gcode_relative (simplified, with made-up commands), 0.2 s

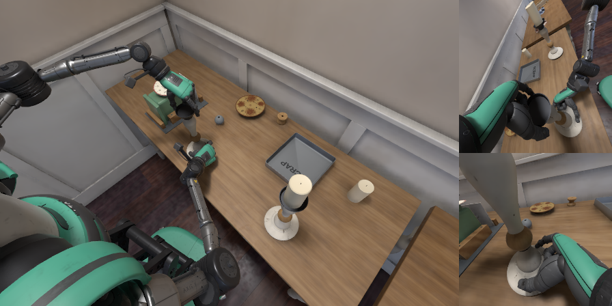R 517 50 27, 30 66 -69, 92 -40 2, 54, tips 23 1 125, 19 96 125, 6 45 63, -10 43 56, -22 41 51. L 524 61 259, -1 1 -100, -14 99 2, 50, tips 15 -2 124, 15 -92 125, 6 -43 68, -10 -42 59, -22 -41 54. Base. Camera 174 -375 794, 42 33 -84, 51 -86 -8

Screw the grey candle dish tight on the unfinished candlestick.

T1 G91 G1 X0.0 Y0.0 Z0.0 A0.0 B0.0 C0.0 S38.7
T1 M100 (thumb) 0.5 2.6 -0.7
T1 M100 (index) 0.4 -2.9 0.0
T2 G91 G1 X-0.3 Y-0.1 Z0.1 A0.0 B0.0 C19.1 S51.4
T2 M100 (middle) 0.0 -1.0 2.7
T2 M100 (ring) 0.0 0.5 1.9
T2 M100 (little) 0.5 0.6 1.8
